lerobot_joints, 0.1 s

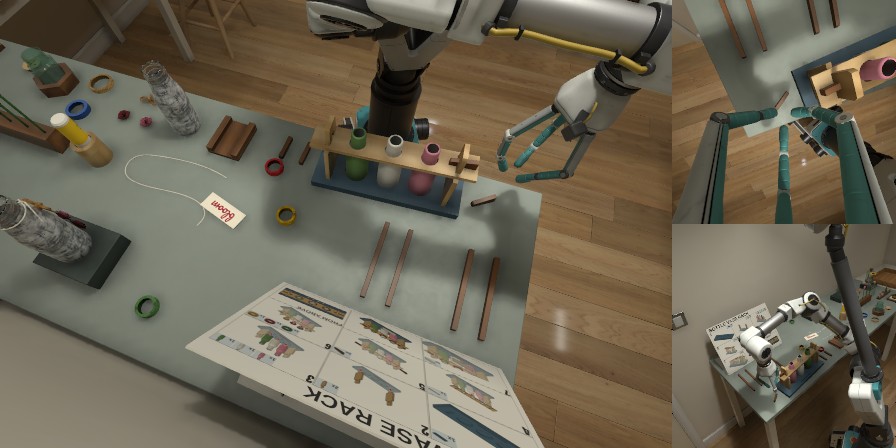R joints 151 3 -107 81 -53 94 53, 523 100 123, 0 -18 -98, -96 -29 5, 24, tips 0 -18 199, 16 9 199, -16 9 199. Torso joints 107. Base. Camera 846 -240 656, -41 1 -91, 7 100 -2
{"j1.pos": 150.8, "j2.pos": 3.2, "j3.pos": -107.3, "j4.pos": 81.0, "j5.pos": -52.7, "j6.pos": 94.5, "j7.pos": 52.6, "grip.pos": 14, "thumb_x.pos": 0.0, "thumb_y.pos": -18.2, "thumb_z.pos": 199.4, "index_x.pos": 16.1, "index_y.pos": 9.5, "index_z.pos": 199.1, "middle_x.pos": -16.0, "middle_y.pos": 9.0, "middle_z.pos": 199.0, "t1.pos": 106.9, "forward.pos": 0.0, "left.pos": 0.0, "turn_left.pos": 0.0}

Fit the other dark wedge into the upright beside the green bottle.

{"j1.pos": 151.1, "j2.pos": 2.5, "j3.pos": -109.8, "j4.pos": 83.1, "j5.pos": -52.7, "j6.pos": 91.1, "j7.pos": 64.6, "grip.pos": 14, "thumb_x.pos": 0.0, "thumb_y.pos": -18.0, "thumb_z.pos": 199.4, "index_x.pos": 16.3, "index_y.pos": 9.5, "index_z.pos": 199.1, "middle_x.pos": -16.7, "middle_y.pos": 9.7, "middle_z.pos": 199.0, "t1.pos": 106.9, "forward.pos": 0.1, "left.pos": -0.1, "turn_left.pos": 0.0}
